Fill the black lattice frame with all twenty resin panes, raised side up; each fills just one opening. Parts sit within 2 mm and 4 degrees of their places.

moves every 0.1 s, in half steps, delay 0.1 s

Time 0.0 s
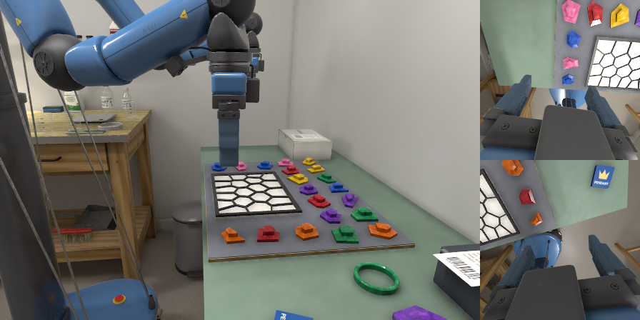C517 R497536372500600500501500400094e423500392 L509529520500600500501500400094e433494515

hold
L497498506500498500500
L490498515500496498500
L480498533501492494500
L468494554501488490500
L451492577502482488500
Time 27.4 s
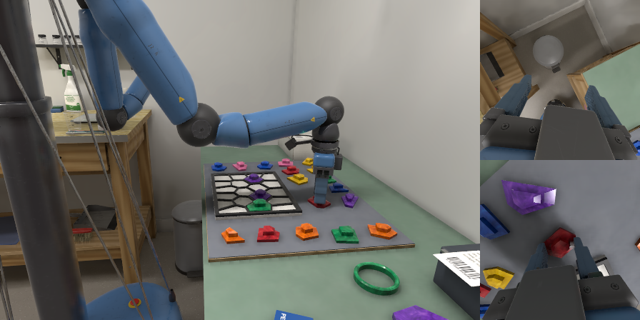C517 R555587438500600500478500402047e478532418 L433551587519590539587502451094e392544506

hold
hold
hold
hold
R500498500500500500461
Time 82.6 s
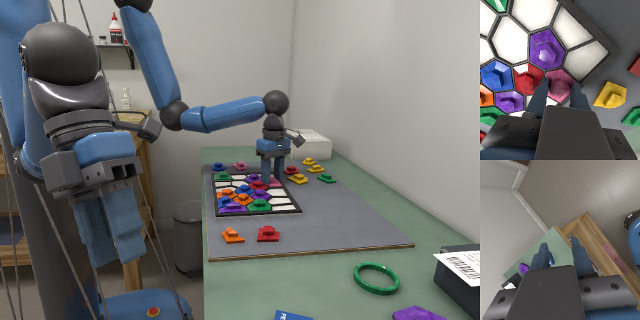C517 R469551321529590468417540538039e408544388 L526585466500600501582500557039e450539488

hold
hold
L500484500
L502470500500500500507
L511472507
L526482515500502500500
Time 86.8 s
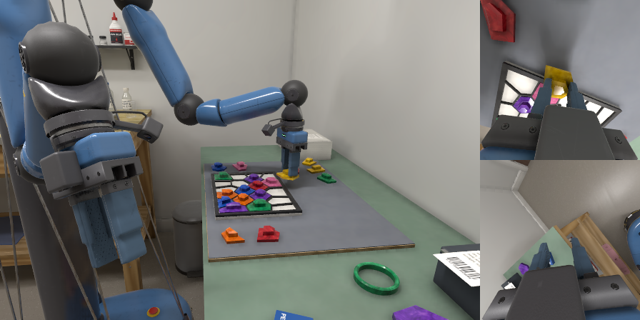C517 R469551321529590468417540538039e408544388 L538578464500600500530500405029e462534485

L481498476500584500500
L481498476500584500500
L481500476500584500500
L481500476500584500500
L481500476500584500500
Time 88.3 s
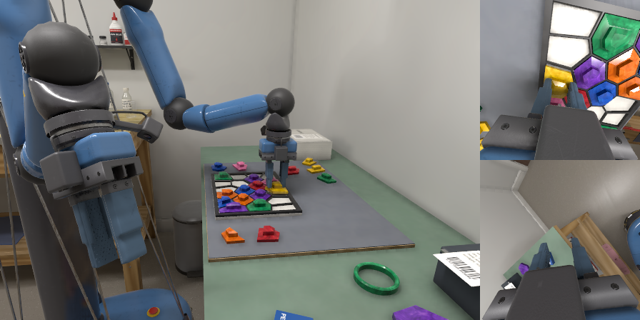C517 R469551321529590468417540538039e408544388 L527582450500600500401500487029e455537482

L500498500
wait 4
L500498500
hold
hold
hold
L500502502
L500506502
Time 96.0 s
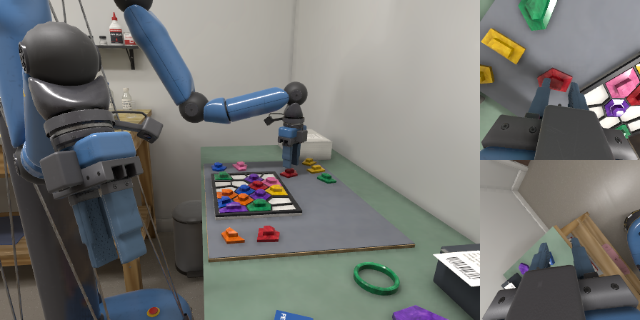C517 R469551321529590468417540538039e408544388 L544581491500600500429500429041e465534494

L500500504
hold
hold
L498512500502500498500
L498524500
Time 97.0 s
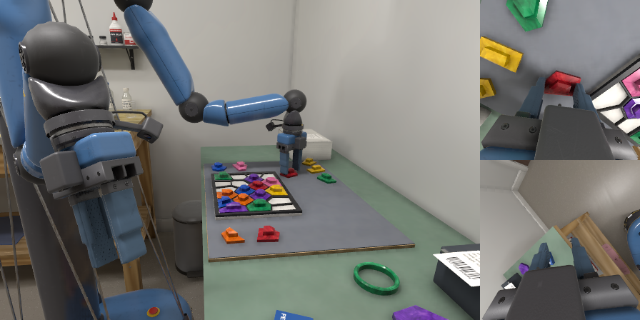C517 R469551321529590468417540538039e408544388 L544587493500600500423501437050e464534495

hold
L500498500500500500461
hold
hold
L500498500
L500488500
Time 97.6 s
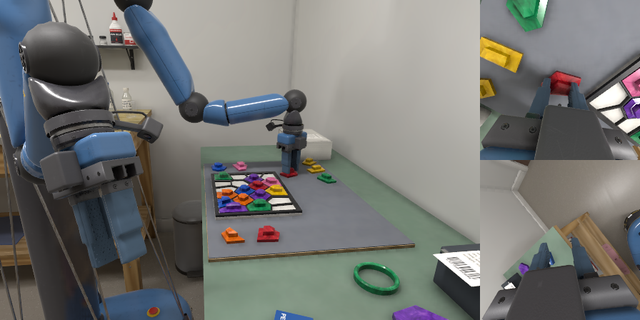C517 R469551321529590468417540538039e408544388 L544587493500600500422500437033e464534495

L500478498500498500500
L496470486500482500500
L490466471500462500500
L486472453500442500500
L483480442500424500500
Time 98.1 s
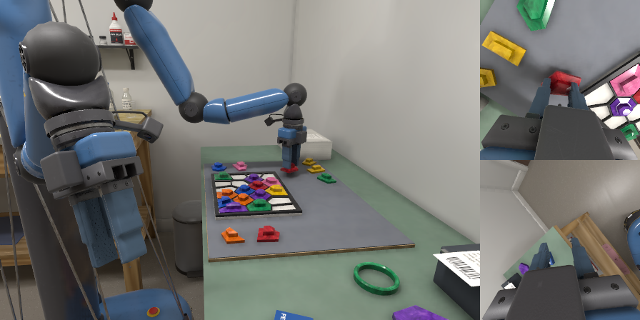C517 R469551321529590468417540538039e408544388 L543581490501600500432501426033e464534494

L480488436500416500500
L480496434500414500500
L482500434498416500500
L482500436498416498500
L480500436500414498500
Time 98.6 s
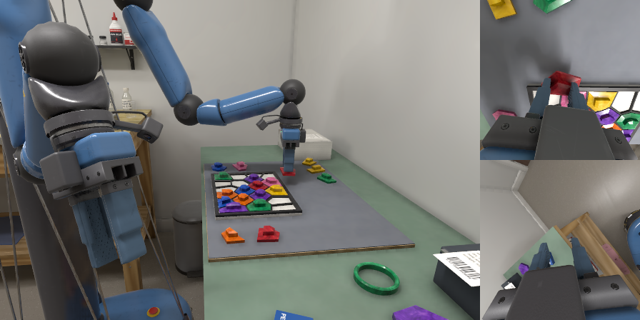C517 R469551321529590468417540538039e408544388 L538578472500600501502501400033e461535488

L480500436500414500500
L482498436498414500500
L482498436498416498500
L480500436500416500500
L480500436500414500500
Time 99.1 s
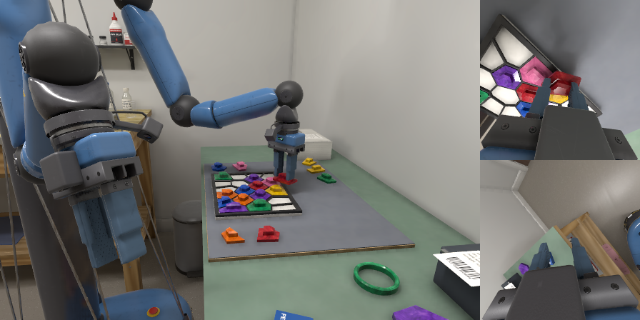C517 R469551321529590468417540538039e408544388 L533578455501600501574500433033e459535482

L482500436498414498500
L482500438498418498500
L486504449500432500500
L490508465500452500500
L494516483498474500500
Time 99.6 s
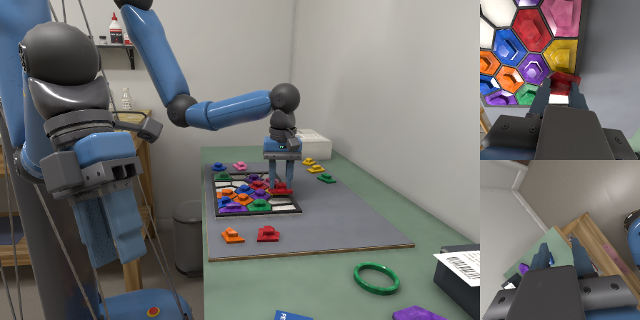C517 R469551321529590468417540538039e408544388 L528579438500600501600500502033e459534476

L497522494
hold
L500504502
hold
hold
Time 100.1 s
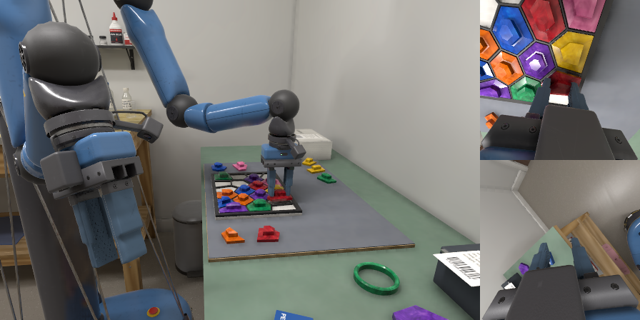C517 R469551321529590468417540538039e408544388 L527582436500600500599500513033e459534475

L500502500
L500504500
L500506500
L500508500
L500508500
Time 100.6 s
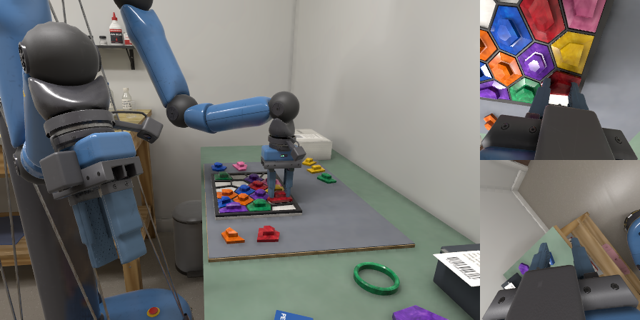C517 R469551321529590468417540538039e408544388 L527583436500600501599500513033e459534475

L500508500500500500510
hold
hold
hold
hold
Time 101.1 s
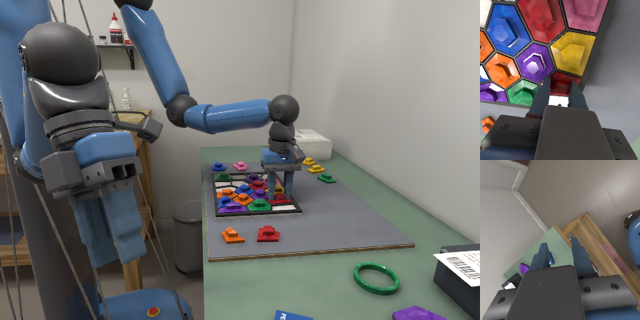C517 R469551321529590468417540538039e408544388 L527585436500600501599500513033e459534475

hold
hold
hold
L500486500
L500472498500500500497
L496472486500504500500
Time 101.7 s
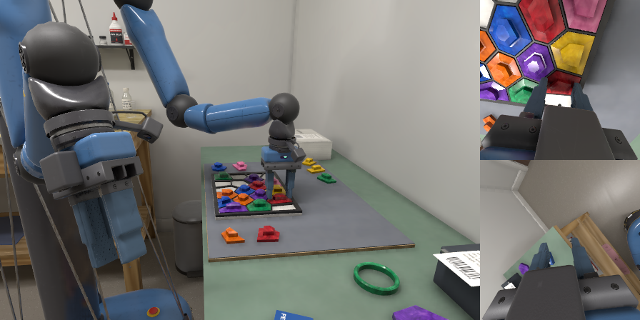C517 R469551321529590468417540538039e408544388 L528583436500600501599500513043e459534475

L492482471500506500500
L485490445500510500500
L478496420500516500500
L474498400500520500500
L472500391500522500500
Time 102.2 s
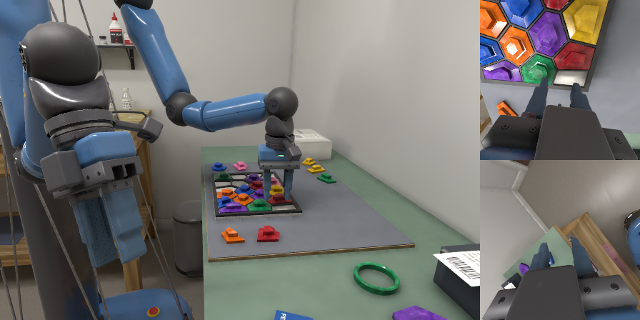C517 R469551321529590468417540538039e408544388 L524580421500600501600500503040e460532470

L473500395500522500500
L477500410500518500500
L484506437498512500500
L491512463498508498500
L496510484
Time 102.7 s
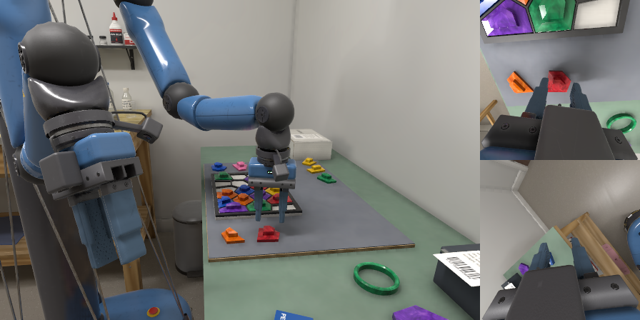C517 R469551321529590468417540538039e408544388 L518581398500600501599500487040e462524455

hold
hold
hold
hold
hold
L500512500500500502500
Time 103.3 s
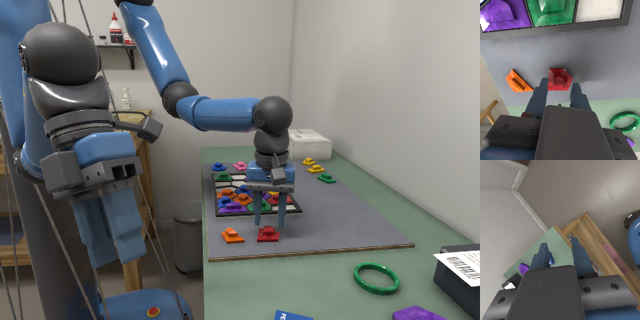C517 R469551321529590468417540538039e408544389 L518582397501600501599499486040e462523454

L500522500
L500524500
L500518500498500500460
L498510500
hold
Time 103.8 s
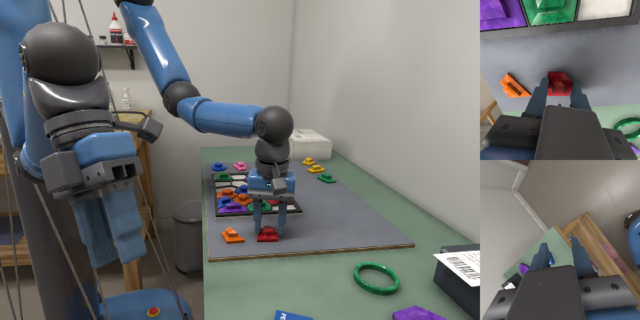C517 R469551321529590468417540538039e408544388 L518587397500600500599500486040e463523454

hold
hold
hold
hold
hold
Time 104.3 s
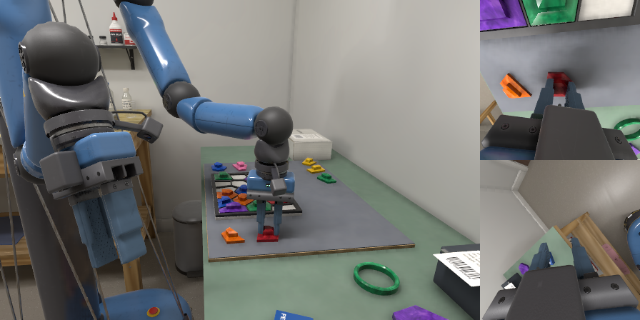C517 R469551321529590468417540538039e408544388 L517587396500600500599500486023e462523454

L500498500
L500488500
L500478502500502500500
L498470514500506500500
L494466531500514500500
L487472558500526500500
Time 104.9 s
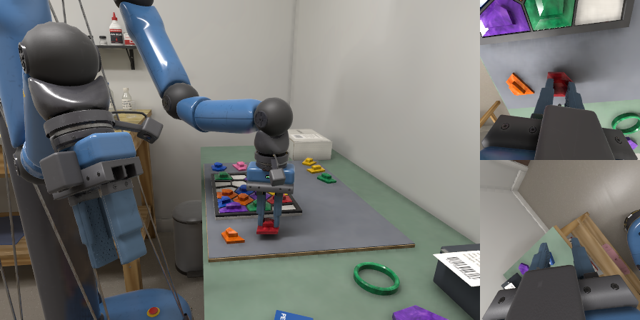C517 R469551321529590468417540538039e408544388 L517582399500600500598500482023e462524455

L482480583502538500500
L479490605502548500500
L475498620502554502500
L473502626502556502500
L475500626502556500500
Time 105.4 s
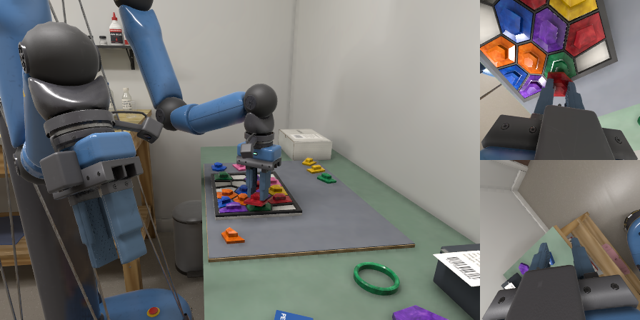C517 R469551321529590468417540538039e408544388 L512578425500600500583500444023e452535471

L475500626500556500500
L473502626502558502500
L473502626502558502500
L475502624502556500500
L478502612502550500500
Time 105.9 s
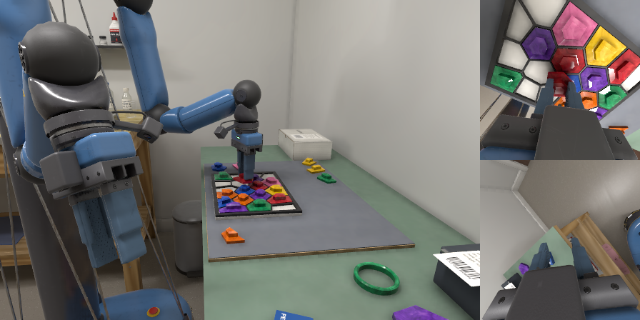C517 R469551321529590468417540538039e408544388 L505578459500600500543500410023e437543489

L482502595502544500500
L486506568502532500500
L491510541502520500500
L497518521
L501522506
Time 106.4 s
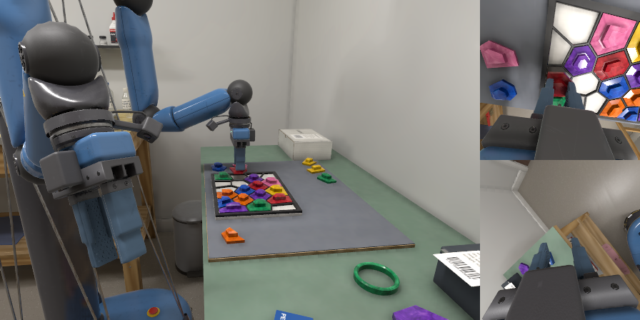C517 R469551321529590468417540538039e408544388 L501579478501600500513500401023e426544495

L500516500
hold
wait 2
L500500500
L500504500
L500508502
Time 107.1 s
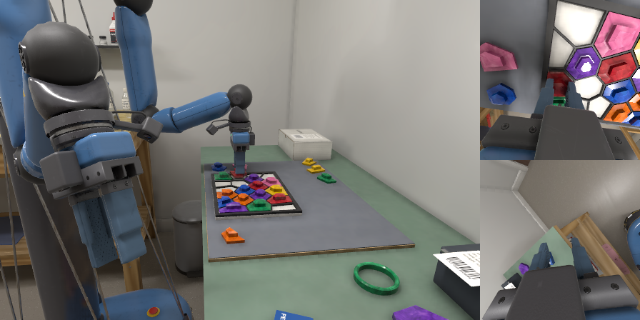C517 R469551321529590468417540538039e408544388 L501582479501600500513500401023e425544496

L500508502
L500508500
L500508500500500500510
hold
hold
